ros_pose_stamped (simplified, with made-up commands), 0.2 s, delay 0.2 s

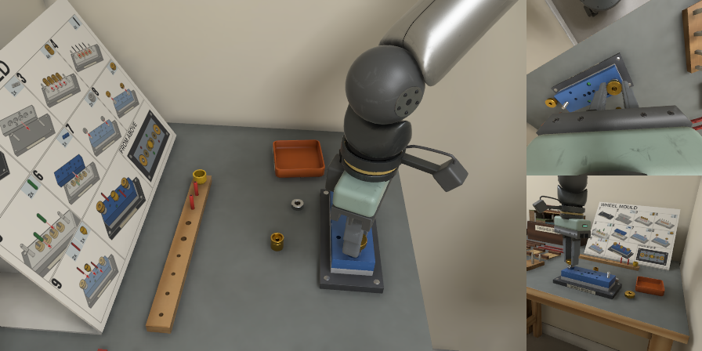R 464 -113 70, 0 0 -100, 36 93 0, 27. Base. Camera 546 321 532, 7 -76 -64, -100 -9 0
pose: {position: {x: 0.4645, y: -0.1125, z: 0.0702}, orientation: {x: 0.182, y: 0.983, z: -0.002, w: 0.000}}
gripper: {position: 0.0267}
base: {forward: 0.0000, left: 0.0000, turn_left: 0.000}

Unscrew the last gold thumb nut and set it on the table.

pose: {position: {x: 0.4821, y: -0.1107, z: 0.0813}, orientation: {x: 0.271, y: 0.962, z: -0.001, w: 0.000}}
gripper: {position: 0.0000}
base: {forward: 0.0000, left: -0.0001, turn_left: 0.000}
